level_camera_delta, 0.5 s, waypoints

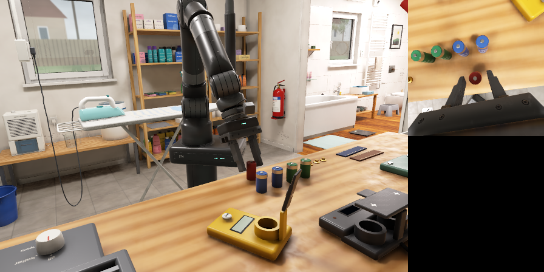R 111 256 658, 24 90 -36, -83 1 -55, 50. Camera 1176, -1 25 97, 100 4 0

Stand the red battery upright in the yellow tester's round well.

R500500500500500500450
